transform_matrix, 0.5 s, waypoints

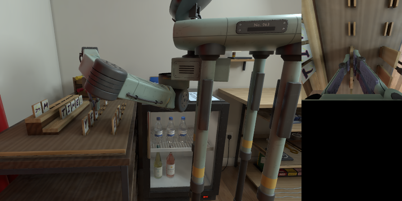R 601 29 954, 0 0 -100, -96 -29 0, 7. Base. Camera 143 730 1200, 24 -94 -26, -97 -25 0
matrix: 0.291 -0.957 0.002 0.601 -0.957 -0.291 -0.001 0.029 0.002 -0.001 -1.000 0.954; gripper: 0.007
base: 0.000 0.000 0.000

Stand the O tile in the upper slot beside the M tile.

matrix: 0.291 -0.957 0.002 0.610 -0.957 -0.291 -0.002 0.033 0.002 -0.001 -1.000 0.984; gripper: 0.000
